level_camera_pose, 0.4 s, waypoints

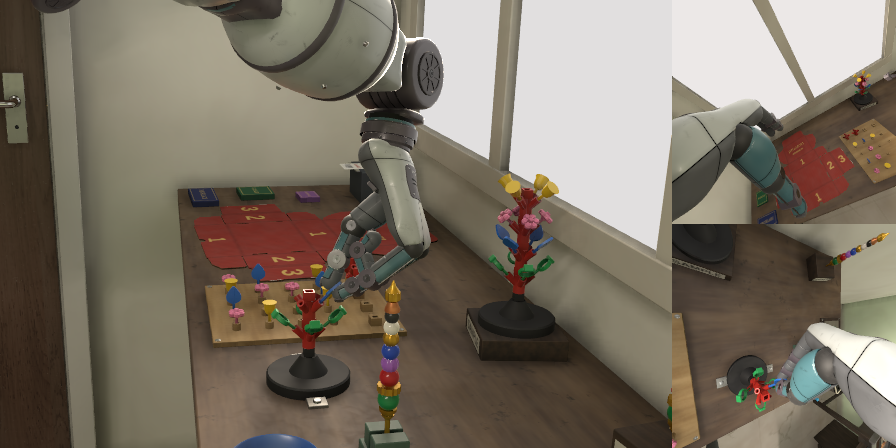R 13 335 925, -64 77 -1, 63 52 -58, 0, tips 22 47 153, 26 64 155, 9 56 79. L -212 -74 1424, 0 100 0, -97 0 -24, 119, tips 22 14 152, 30 -130 154, 6 -130 154. Camera 463, 1 27 96, 100 -2 0
R503584481436577499563552442000t500500500i500500500m500500500 L447482606500600500403500476119t500500500i500500500m500500500

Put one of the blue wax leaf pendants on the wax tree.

R503585482436577499563552442000t501510496i501489496
